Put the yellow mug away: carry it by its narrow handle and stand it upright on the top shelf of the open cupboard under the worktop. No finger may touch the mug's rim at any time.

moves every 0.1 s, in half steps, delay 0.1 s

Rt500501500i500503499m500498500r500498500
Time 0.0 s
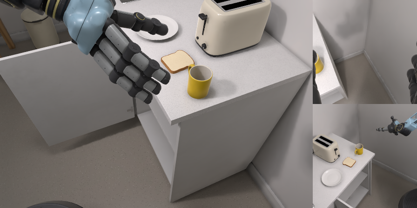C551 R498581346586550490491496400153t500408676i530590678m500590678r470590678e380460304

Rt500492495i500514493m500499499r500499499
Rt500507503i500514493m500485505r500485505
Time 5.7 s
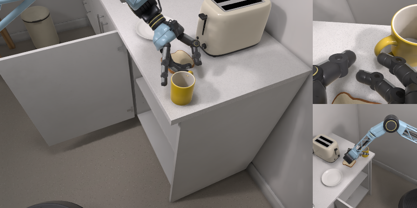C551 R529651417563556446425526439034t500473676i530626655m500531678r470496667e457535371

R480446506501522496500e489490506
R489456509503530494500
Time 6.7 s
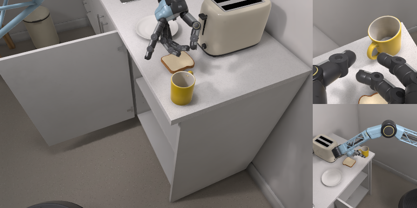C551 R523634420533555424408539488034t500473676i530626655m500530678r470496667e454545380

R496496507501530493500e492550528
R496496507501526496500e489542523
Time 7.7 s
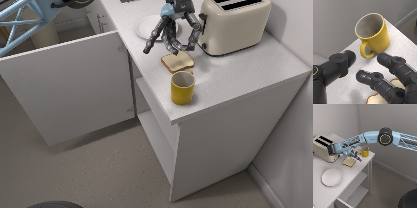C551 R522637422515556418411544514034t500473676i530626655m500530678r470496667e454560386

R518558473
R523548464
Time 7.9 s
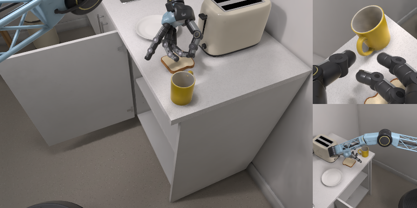C551 R523644420515556418411544514034t500473676i530626655m500530678r470496667e455564386

R522532457
R516520457
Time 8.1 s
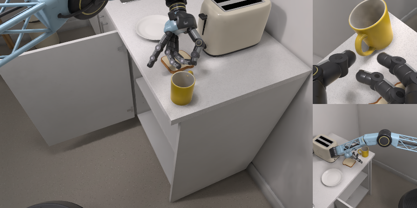C551 R526649417515555418411544514034t500473676i530626655m500530678r470496667e457566385

R509508464
R502502474e515480481
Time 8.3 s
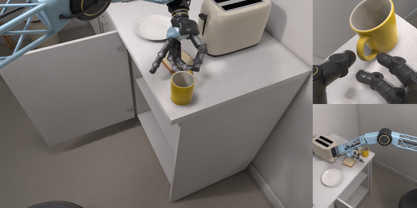C551 R528652412515555418411544514034t500473676i530626655m500530678r470496667e459564382

R501500487
hold
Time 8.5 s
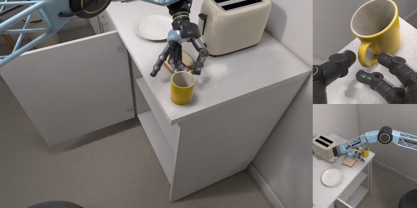C551 R528652409515555418411544513034t500473676i530626655m500530678r470496667e460561380

hold
hold
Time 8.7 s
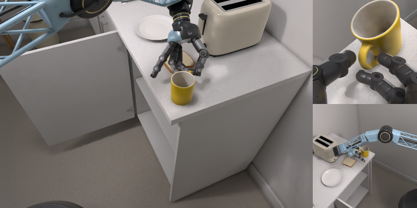C551 R528652409515556418411544514034t500473676i530626655m500530678r470496667e460561380

Rt500511500m500492501
Rt500513499m500486496
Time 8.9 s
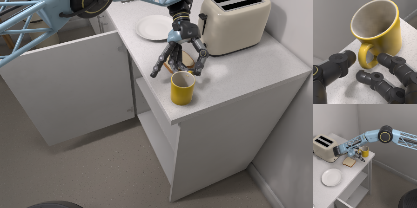C551 R528652409515556418411544514034t500473676i530626655m500530678r470496667e460561380

Rt500513499m500486496
Rt500514498m500487495
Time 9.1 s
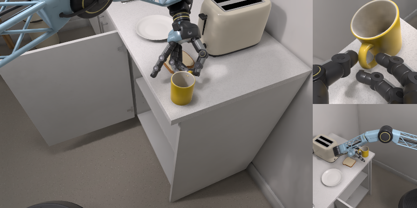C551 R528652409515556418411544514022t500480676i530626655m500524678r470496667e460561380

Rt500514498m500489496
Rt500513498m500489496
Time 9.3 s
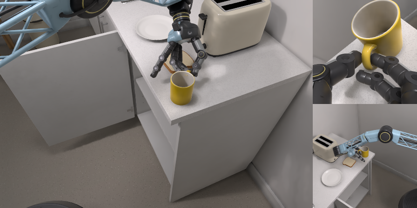C551 R528652409515556418411544514007t500486675i530626655m500516675r470496667e460561380

Rt500512497m500489495
Rt500507498m500488495r500500501
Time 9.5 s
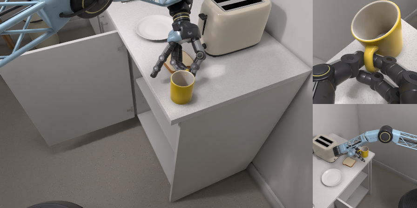C551 R528652409515556418411544514000t500493675i530626655m500513674r470496667e460561380

Rt500502498m500489496
Rt500495499r500500502
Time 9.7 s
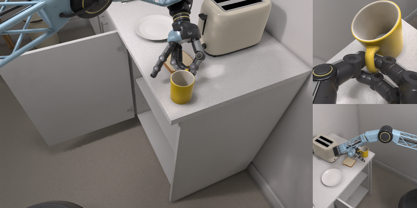C551 R528652409515556418411544514000t500495675i530626655m500512673r470496667e460561380

Rt500491499
Rt500492499r500503503
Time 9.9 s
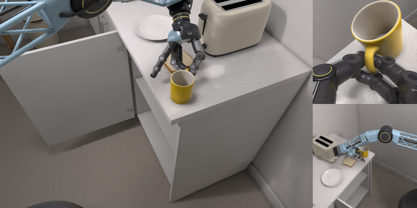C551 R528652409515556418411544514000t500493675i530626655m500511673r470495667e460561380

R500498500500502500500t500497500r500506503
R500494500494502503500t500501500r500508503
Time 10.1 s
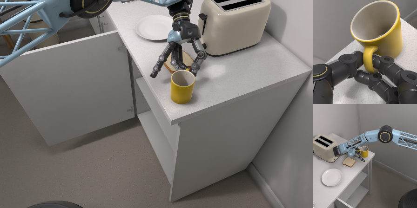C551 R528652409515556418411544514000t500488674i530626655m500509673r470493667e460561380

R500490500487504504500t500503501r500509503
R499484501480504506500
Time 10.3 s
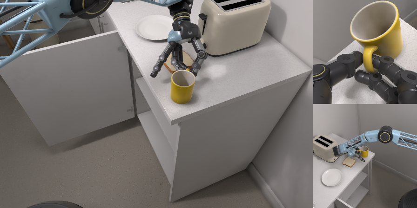C551 R528652409514555418411543514000t500487674i530626655m500509673r470494667e460562380

R499476501477506506500r500509503
R493466499482504505500r500509504e478530529
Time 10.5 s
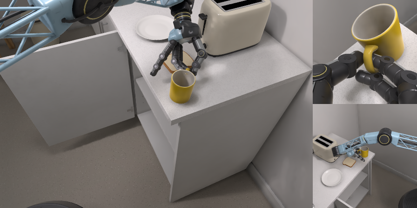C551 R528650409511550414410542513000t500488675i530626655m500511674r470495666e459567382

R487462496489502503500e474488525
R484460493e479462516
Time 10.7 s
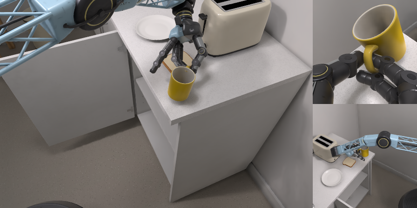C551 R528648409509545411410541512000t500489675i530626655m500511674r470497666e457571385

R484468493
R491482494
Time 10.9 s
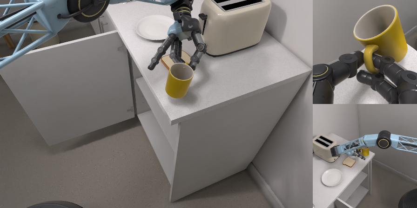C551 R526643408508543410410541511000t500489675i530626655m500511674r470497666e455567386

R494492497
hold
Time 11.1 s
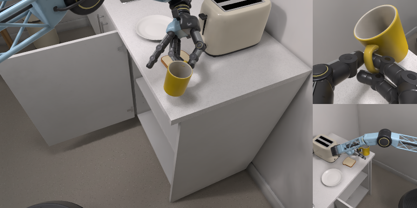C551 R525641407509543410410541511000t500489675i530626655m500511674r470498666e454563386

hold
R479498496497494500500
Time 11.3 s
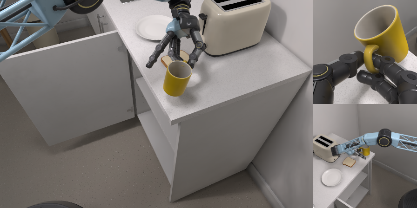C551 R525641407509543410410541511000t500489675i530626655m500511674r470498666e454563386

R455498492497488497500
R435496490498482493500
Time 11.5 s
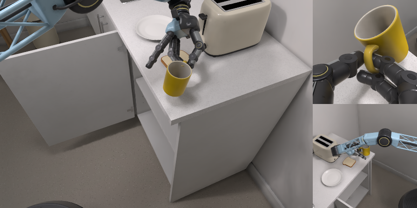C551 R524641407510542410409541510000t500489675i530626655m500511674r470497666e454561386

R426498490501480490500
R421500487500478489500
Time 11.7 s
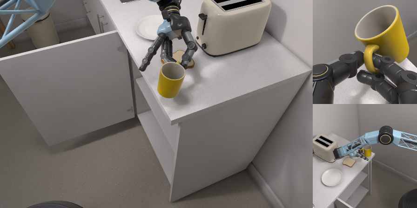C551 R517641406517541411410544503000t500489675i530626655m500511674r470498666e450551386

R412502485497476486500
R405510486497472486500e442432508
